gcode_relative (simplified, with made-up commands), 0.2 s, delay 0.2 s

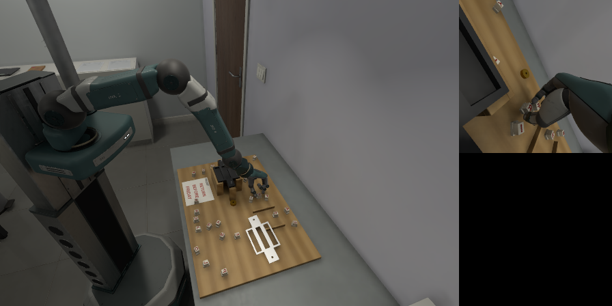R 654 202 46, 19 -22 -96, 76 65 0, 14, tips 15 27 125, 15 67 126, 6 44 74. Base. Camera 667 -475 773, -17 77 -61, 98 22 1

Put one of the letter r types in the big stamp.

G91 G1 X0.4 Y-0.6 Z-0.5 A0.0 B-0.2 C0.6 S1.5
M100 (thumb) 0.1 2.7 0.1
M100 (index) 1.1 -3.8 0.2
